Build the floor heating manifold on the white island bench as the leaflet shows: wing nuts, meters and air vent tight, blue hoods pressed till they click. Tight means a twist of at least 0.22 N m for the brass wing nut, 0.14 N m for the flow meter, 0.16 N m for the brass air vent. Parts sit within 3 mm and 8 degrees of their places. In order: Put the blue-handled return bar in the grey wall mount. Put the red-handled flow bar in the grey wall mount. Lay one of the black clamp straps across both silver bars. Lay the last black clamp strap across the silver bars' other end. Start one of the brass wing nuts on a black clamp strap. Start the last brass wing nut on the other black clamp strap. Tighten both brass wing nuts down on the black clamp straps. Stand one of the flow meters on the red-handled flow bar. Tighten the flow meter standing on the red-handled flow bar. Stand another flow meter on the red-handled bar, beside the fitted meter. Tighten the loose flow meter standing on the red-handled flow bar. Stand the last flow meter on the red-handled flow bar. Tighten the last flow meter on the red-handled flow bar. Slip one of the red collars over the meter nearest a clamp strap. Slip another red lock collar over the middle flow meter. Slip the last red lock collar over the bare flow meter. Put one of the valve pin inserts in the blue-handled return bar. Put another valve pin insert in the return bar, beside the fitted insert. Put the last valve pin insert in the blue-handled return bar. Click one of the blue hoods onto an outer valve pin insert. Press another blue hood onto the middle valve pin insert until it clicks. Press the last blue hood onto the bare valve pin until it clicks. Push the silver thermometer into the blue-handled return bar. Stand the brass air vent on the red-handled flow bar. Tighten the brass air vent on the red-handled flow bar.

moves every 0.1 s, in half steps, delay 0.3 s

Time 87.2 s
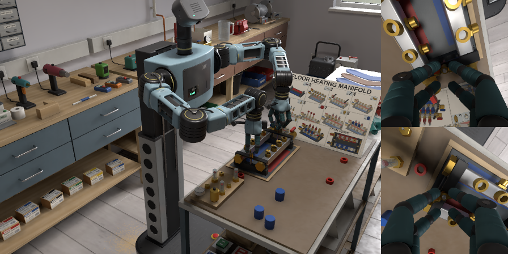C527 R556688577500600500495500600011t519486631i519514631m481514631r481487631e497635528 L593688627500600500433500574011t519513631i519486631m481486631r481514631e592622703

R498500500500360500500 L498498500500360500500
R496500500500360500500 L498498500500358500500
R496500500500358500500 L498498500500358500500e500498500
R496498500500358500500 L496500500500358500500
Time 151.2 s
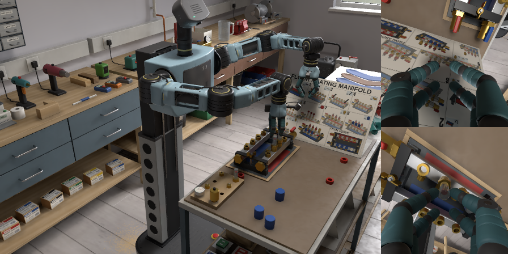C527 R584682601501600500497500400014t519485631i519515631m481514631r481485631e521627556 L626659646500600499407501537015t519515631i519484631m481485631r481516631e588615712

R507498520500644500500t500517492i500475487m500483491r500516491e511510528
R511498520500654500500t500518492i500473486m500482490r500517490
R515498516500656498500t500519491i500472484m500481489r500519489
R518498511500658498500
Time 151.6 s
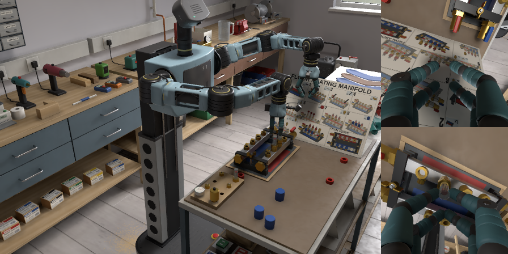C527 R584682602500600500461500408010t519487630i519513630m481505627r481495627e522628558 L626659646500600499407501537015t519515631i519484631m481485631r481516631e588616712

R520498507500658498500t500518492i500472485r500518490
R522498501500658498500
R522498497500658498500i500473485m500483490
R520498491500658498500
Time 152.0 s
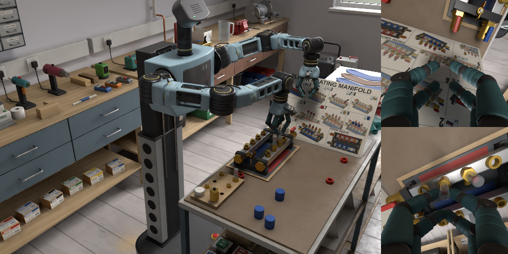C527 R587682605500600500405500469010t519487630i519513630m481505627r481495627e523628563 L626659646500600499407501537015t519515631i519484631m481485631r481516631e588615712

R518498487500660498500t500516493i500474486m500484491r500516491
R513498482502660500500i500475487m500485492r500515492
R509498480502658500500t500515493
R505498476500658500500i500476488m500486492r500514492
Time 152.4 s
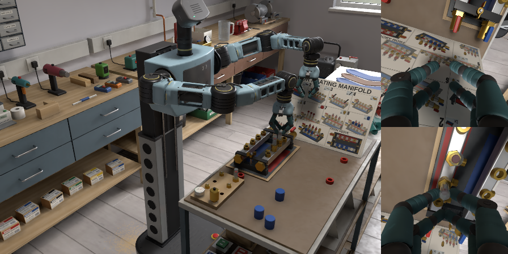C527 R591682604500600500415500552010t519487630i519513630m481505627r481495627e524628566 L626659646500600499407501537015t519515631i519484631m481485631r481516631e588615712

R501498474500658500500t500515494r500514493
R495498474500658500500t500514494i500477489m500486493r500513493
R489498476500658500500
R487498480500632500500
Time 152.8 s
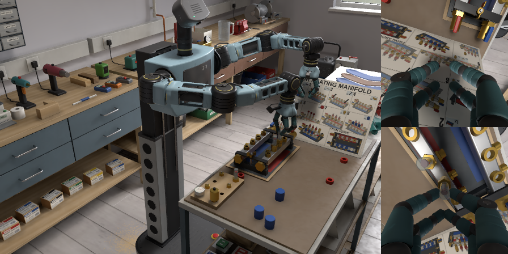C527 R593682601500600500485500599010t519487630i519513630m481505627r481494627e524628566 L626659646500600499407501537015t519515631i519484631m481485631r481516631e588615712

R490498486500588500500i500478489m500488493r500512493
Rt500513495i500479490m500488494r500512494
Rm500489494r500511494
Ri500480490
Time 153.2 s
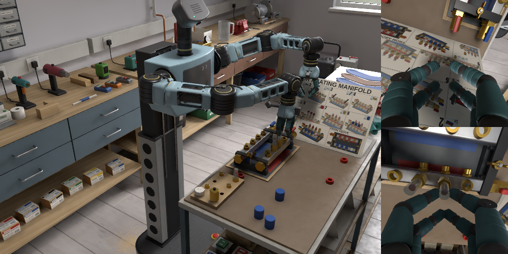C527 R592682598500600500561500579010t518487630i519513630m481505628r481494627e523629563 L626659646500600499407501537015t519515631i519484631m481485631r481516631e588615712

Ri500480491r500511495
Rt500509496i500485493m500492496r500508496
R498498500500496500500t500503499i500495498m500497499r500503499
R498498500500492500500t500499500i500501500m500501500r500499500
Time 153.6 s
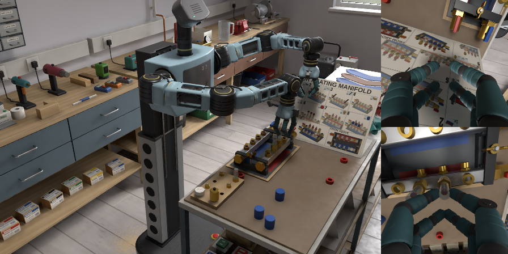C527 R592682597500600500570500572010t518487630i519513630m481505628r481494628e523629562 L626659646500600499407501537015t519515631i519484631m481485631r481516631e588615712

R498498500500490500500t500497500i500503500m500503500r500497500
R500498502500482498500t500496500i500504500m500504500r500496500
R502498506500448498500
R504498514500408500500i500501500m500505501r500496501
R503498520500376500500i500501500m500507502r500494502
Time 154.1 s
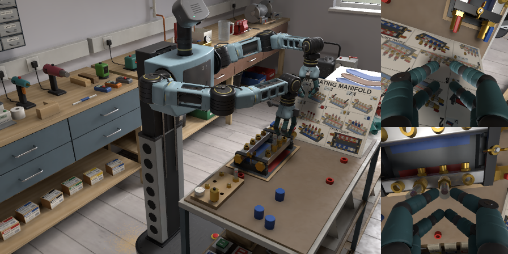C527 R592682597500600500566500575016t518484631i519516631m481508628r481491628e523629563 L626659646500600499407501537015t519515631i519484631m481485631r481516631e588615712

R501498522500360500500t500499500m500507502r500493502
R497498524500354500500m500506502r500494502
R493498522498352500500i500501500m500504501
R487498520498352498500m500503501r500497501
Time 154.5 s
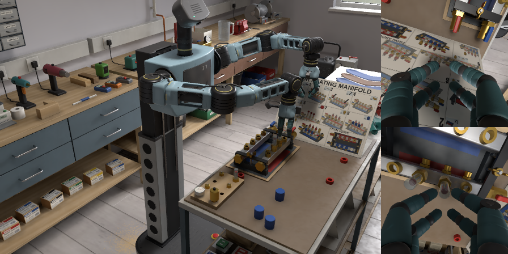C527 R593682600500600500516500599020t518482631i519518631m481514629r481486629e524628566 L626659646500600499407501537015t519515631i519484631m481485631r481516631e588615712

R483498519500352498500e502504500
R481498517500352500500e498506496
R478500513500352500500
R474500509500352500500
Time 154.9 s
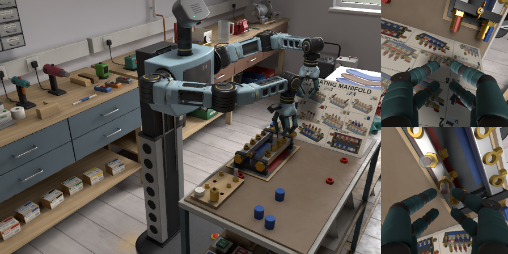C527 R592682603501600500439500579021t518481631i519519631m481518631r481482631e524628566 L626659646500600499407501537015t519515631i519484631m481485631r481516631e588615712

R474500503500354500500
R472498499500354500500
R474498493500352500500
R476498491500352500500
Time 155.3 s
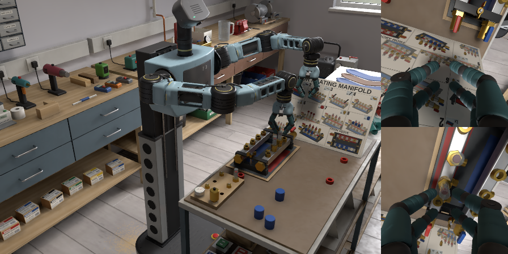C527 R589682605501600500401500510022t518481631i519519631m481519631r481481631e524628564 L626659646500600499407501537015t519515631i519484631m481485631r481516631e588615712

R478498487500360500500t500504500i500496500m500495500r500504500
R484500491500396500500
R490500492500438500500r500504500
R494500496500472500500t500504500i500496500m500497500r500504500
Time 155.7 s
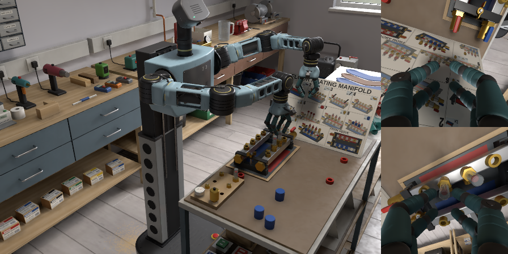C527 R586682604501600500423501436021t518482631i519518631m481518631r481482631e522628560 L626659646500600499407501537015t519515631i519484631m481485631r481516631e588615712

R496498498500496500500t500505498i500491497m500491497r500509497
R500498504500540500500t500515493i500477489m500477488r500522489
R506498510500588500500t500522488i500467480m500468480r500531480
R512498512500626500500t500519490i500471483m500478485r500522486
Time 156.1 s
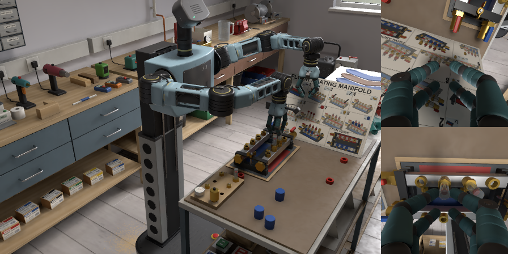C527 R585682603500600500443501418013t518486631i519515631m481512631r481487630e522628558 L626659646500600499407501537015t519515631i519484631m481485631r481516631e588615712

R516498511500644500500t500519491i500472484m500480488r500520488
R520498507500650500500t500518492i500473485m500481489r500519489
R520498501500652498500
R520498497500652498500t500517492m500482489
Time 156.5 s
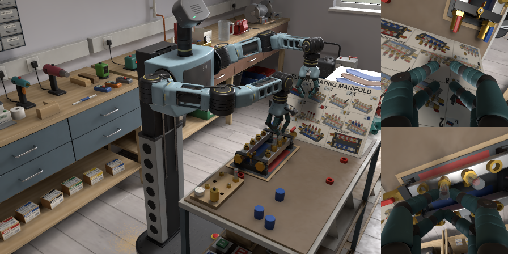C527 R587682605500600500408500460010t518487630i519513630m481505627r481494627e523628562 L626659646500600499407501537015t519515631i519484631m481485631r481516631e588615712

R520498491500652498500i500474486m500482490r500518490
R518498487500652500500t501516493i500475487m500483490r500517491
R515498483500652500500e503508518
R511498480500652500500t501515493i500476487m500484491r500516491
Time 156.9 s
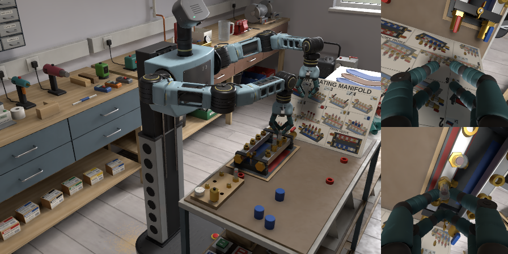C527 R591682604500600500409500541010t518487630i519513630m481505627r481494627e524628565 L626659646500600499407501537015t519515631i519484631m481485631r481516631e588615712

R507498478500652500500
R501498476500652500500t500514494i500477488m500485492r500515492
R497498476500652500500
R491498476500652500500i500477489m500486492
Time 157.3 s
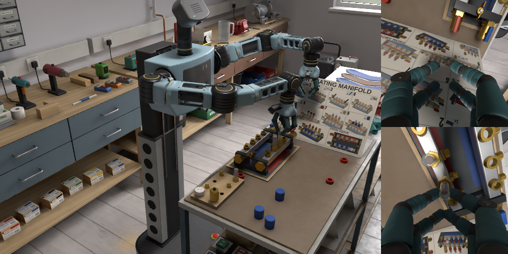C527 R593682602500600500469500595010t519487630i519513630m481505628r481494628e524629567 L626659646500600499407501537015t519515631i519484631m481485631r481516631e588615712

R487498478500644500500
R487498484500606500500t500513494i500478489r500514492
Rm500486493r500513493
Rt500513495i500479490m500487493
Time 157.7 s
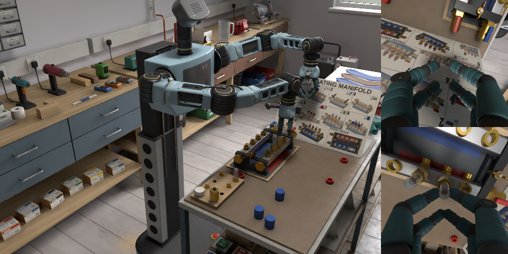C527 R593682598500600500549500587010t519487630i519513630m481505628r481494628e523629564 L626659646500600499407501537015t519515631i519484631m481485631r481516631e588615712

hold
R498498498500502500500
hold
hold
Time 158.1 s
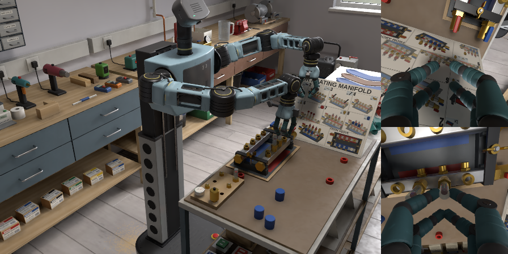C527 R592682597500600500570500572010t519487630i519513630m481505628r481494628e523630562 L626659646500600499407501537015t519515631i519484631m481485631r481516631e588615712

Rt500512495i500480491m500488494r500512494
Rt500506498i500490496m500494497r500506497
R498498500500496500500t500501500i500499500m500499500r500501500
R498498500500494500500t500498500i500502500m500502500r500498500
R498498500500492500500t500496500i500504500m500504500r500496500
R498498504500472500500t500491500i500509500m500512501r500489501
R502498510500434498500t500491500i500509500m500513502r500488502
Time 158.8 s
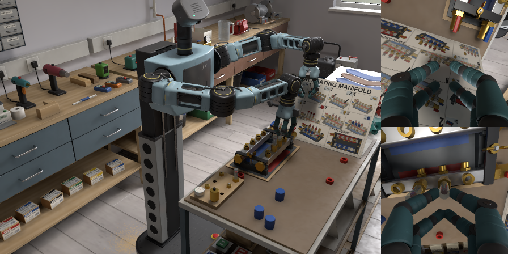C527 R592682597500600500569500572012t519486631i519514631m481506628r481493628e523630563 L626659646500600499407501537015t519515631i519484631m481485631r481516631e588615712

R503498516500394498500t500494500i500506500m500512502r500488502
R503498520500368498500m500508502r500492502
R499498522498354500500m500505501
R495500522498350500500r500497501
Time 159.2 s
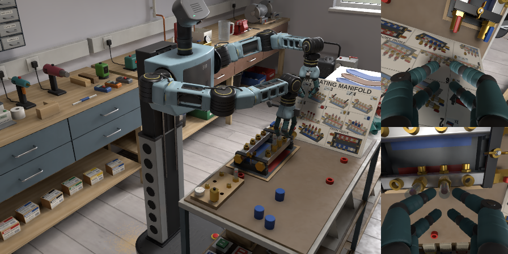C527 R593682598500600500553500585029t519477631i519522631m481516630r481483629e524629564 L626659646500600499407501537015t519515631i519484631m481485631r481516631e588615712

R491498522498348500500m500502500
R487498520500348500500
R483498519500348500500
R478500515500348500500
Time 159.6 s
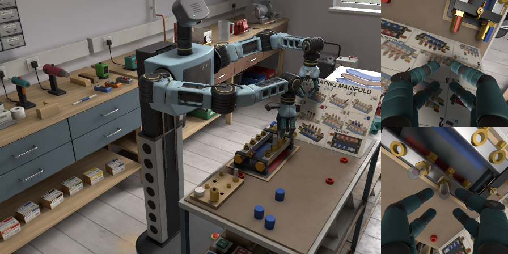C527 R593682601500600500478500598031t519476631i519523631m481522631r481478631e524628566 L626659646500600499407501537015t519515631i519484631m481485631r481516631e588615712

R478510511500372500500
R484530507500416500500
R490546502
R496552500
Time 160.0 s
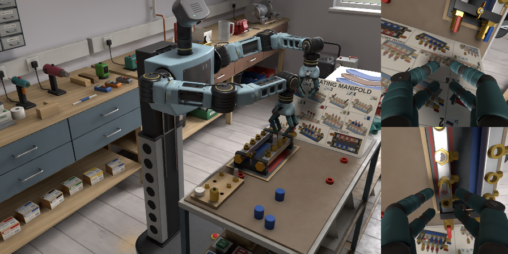C527 R591682604500600500413500549031t519476631i519523631m481523631r481477631e524628565 L626659646500600499407501537015t519515631i519484631m481485631r481516631e588615712

R496544500t500509500i500496500m500496500r500505500
hold
Rt500504500i500496500m500496500r500505500
Rt500499500i500496500m500496500r500505500
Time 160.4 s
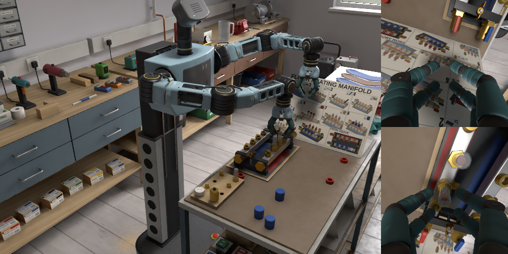C527 R590689605500600500403500525031t519476631i519523631m481523631r481477631e524631566 L626659646500600499407501537015t519515631i519484631m481485631r481516631e588615712

Ri500496500m500496500r500504500
Ri500501500m500496500
Rt500506498i500492497m500493497r500508497
Rt500517493i500476489m500478489r500523488
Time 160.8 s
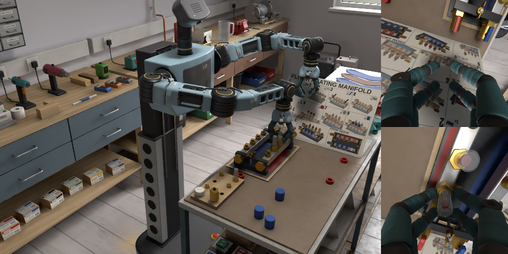C527 R590691605500600500403500525022t519481631i519519631m481519631r481483631e524632566 L626659646500600499407501537015t519515631i519484631m481485631r481516631e588615712

Rt500526487i500463478m500466479r500535477
Rt500527486i500461475m500468478r500532477
Ri500461475m500474482r500526481
Rr500526482
